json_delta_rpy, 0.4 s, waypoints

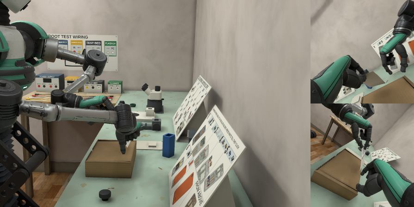R 475 -104 893, -1 34 -94, 2 94 34, 17, tips 15 24 124, 15 69 125, 7 44 75, -10 40 66, -21 39 60. L 426 -3 960, 70 -1 -71, -71 -2 -70, 0, tips 15 -41 123, 17 -51 124, 7 -45 63, -10 -43 56, -22 -42 50. Base. Camera 578 -1172 1285, 0 98 -22, 100 0 2

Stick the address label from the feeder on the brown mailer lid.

{"right": {"position": {"x": 0.0, "y": -0.3, "z": -0.1}, "thumb": {"thumb_x": -0.1, "thumb_y": -0.1, "thumb_z": 0.0}, "index": {"index_x": -0.2, "index_y": 0.3, "index_z": 0.0}, "middle": {"middle_x": 0.0, "middle_y": 0.0, "middle_z": 0.1}, "little": {"little_x": 0.3, "little_y": 0.1, "little_z": 0.1}}, "left": {"position": {"x": -5.0, "y": 0.5, "z": -14.0}, "rotation": {"roll": -5.8, "pitch": 0.4, "yaw": 6.8}, "thumb": {"thumb_x": 4.5, "thumb_y": -19.1, "thumb_z": -8.9}, "index": {"index_x": 3.6, "index_y": 19.8, "index_z": -10.7}, "middle": {"middle_x": 0.0, "middle_y": 0.0, "middle_z": 0.3}, "ring": {"ring_x": -0.1, "ring_y": -0.2, "ring_z": -0.1}, "little": {"little_x": 0.6, "little_y": 0.5, "little_z": 0.3}}, "base": {"forward": 0.1, "left": 0.0, "turn_left": 0.0}}
